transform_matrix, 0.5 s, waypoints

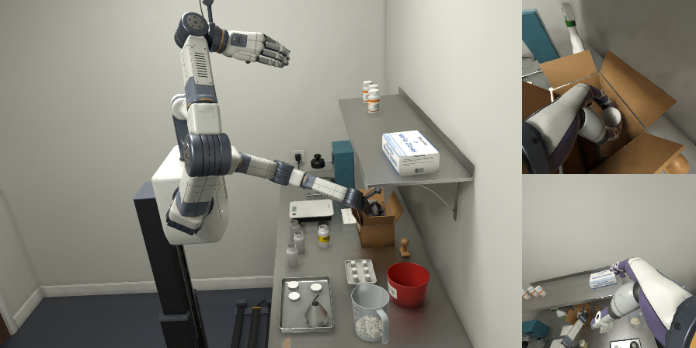R 338 -98 1826, 36 72 -60, 92 -36 11, 96, tips 15 -12 123, 21 106 124, 4 106 125, -13 107 122, -28 104 102. L 732 389 1002, 51 -11 -85, -21 -98 0, 36, tips 15 -20 124, 23 -70 125, 6 -71 125, -10 -43 56, -22 -41 51. Camera 431 -1293 2007, -11 91 -40, 99 7 -11
right matrix: 0.139 0.924 0.355 0.338 0.596 -0.365 0.715 -0.098 0.791 0.112 -0.602 1.826; gripper: 0.096; thumb: 0.015 -0.012 0.123; index: 0.021 0.106 0.124; middle: 0.004 0.106 0.125; ring: -0.013 0.107 0.122; little: -0.028 0.104 0.102
left matrix: 0.831 -0.212 0.514 0.732 -0.181 -0.977 -0.110 0.389 0.526 -0.002 -0.850 1.002; gripper: 0.036; thumb: 0.015 -0.020 0.124; index: 0.023 -0.070 0.125; middle: 0.006 -0.071 0.125; ring: -0.010 -0.043 0.056; little: -0.022 -0.041 0.051

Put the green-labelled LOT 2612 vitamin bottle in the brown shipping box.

right matrix: 0.139 0.924 0.355 0.338 0.596 -0.364 0.715 -0.098 0.791 0.112 -0.602 1.826
left matrix: 0.831 -0.212 0.514 0.733 -0.181 -0.977 -0.110 0.389 0.526 -0.002 -0.851 1.002; gripper: 0.060; thumb: 0.015 -0.008 0.125; index: 0.023 -0.084 0.125; middle: 0.006 -0.084 0.125; ring: -0.010 -0.041 0.062; little: -0.021 -0.038 0.054
